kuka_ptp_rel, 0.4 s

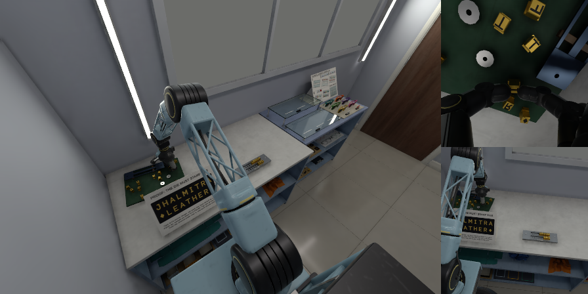R joints 2 58 10 85 -13 36 -3, 826 66 831, 3 1 -100, 95 30 3, 9, tips 0 -18 158, 30 118 162, 0 14 159, -30 117 163. Torso joints 574. Base. Camera 11 161 1730, 62 -37 -69, -52 -86 0

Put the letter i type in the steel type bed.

PTP_REL {A1 0.78, A2 -2.97, A3 0.45, A4 1.36, A5 0.40, A6 1.64, A7 -0.63}
GRIP(0.0)
SET_thumb({thumb_x 0.0, thumb_y 2.4, thumb_z -1.1})
SET_index({index_x 0.0, index_y -6.5, index_z 4.3})
SET_middle({middle_x 0.0, middle_y -4.1, middle_z -2.0})
SET_ring({ring_x 0.0, ring_y -3.9, ring_z 2.9})
